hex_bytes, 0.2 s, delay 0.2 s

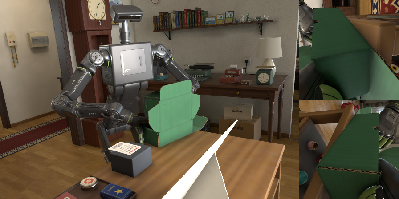R -17 469 1076, 49 71 -51, 75 -4 66, 48, tips 11 -24 117, 20 39 121, 4 40 122, -12 47 121, -28 49 109. L 150 465 1195, 48 61 -63, 79 2 61, 0, tips 15 -37 123, 21 -49 125, 4 -50 123, -13 -49 122, -28 -50 109. Base. Camera 490, -2 25 97, 100 7 0

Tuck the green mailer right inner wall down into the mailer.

7F47FF7F87BE7F9841A75800800800800800800800800800800800800800800800800800800800800800FF4800800800800800800800800800800800800800800800800800800
